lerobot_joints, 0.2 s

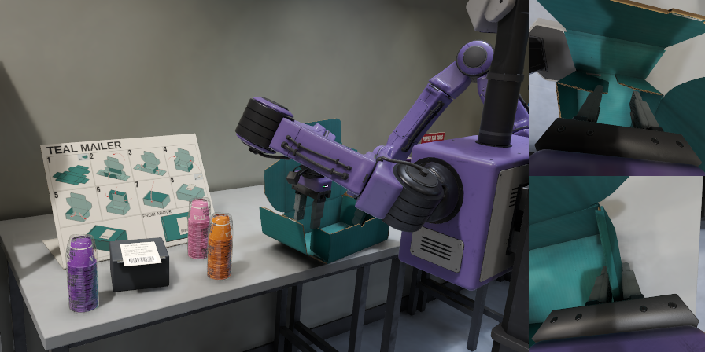R joints 147 5 22 124 -64 -23 -96, 462 -133 838, 32 2 -95, 1 -100 -2, 21. L joints 116 35 64 111 78 86 135, 456 97 890, 6 0 -100, 100 0 6, 50. Torso joints 668. Base. Camera -429 1008 1347, 73 -63 -26, -64 -77 5
{"right_j1.pos": 147.1, "right_j2.pos": 5.1, "right_j3.pos": 21.9, "right_j4.pos": 124.0, "right_j5.pos": -63.7, "right_j6.pos": -23.3, "right_j7.pos": -95.5, "right_grip.pos": 23, "left_j1.pos": 116.2, "left_j2.pos": 34.9, "left_j3.pos": 64.3, "left_j4.pos": 111.4, "left_j5.pos": 78.4, "left_j6.pos": 85.9, "left_j7.pos": 135.4, "left_grip.pos": 53, "t1.pos": 668.1, "forward.pos": 0.0, "left.pos": 0.0, "turn_left.pos": 0.0}

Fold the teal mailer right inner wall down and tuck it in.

{"right_j1.pos": 148.0, "right_j2.pos": -0.5, "right_j3.pos": 20.2, "right_j4.pos": 124.7, "right_j5.pos": -68.1, "right_j6.pos": -18.7, "right_j7.pos": -91.2, "right_grip.pos": 22, "left_j1.pos": 115.6, "left_j2.pos": 34.8, "left_j3.pos": 64.0, "left_j4.pos": 111.2, "left_j5.pos": 78.0, "left_j6.pos": 85.2, "left_j7.pos": 135.6, "left_grip.pos": 56, "t1.pos": 668.0, "forward.pos": 0.0, "left.pos": 0.0, "turn_left.pos": 0.0}
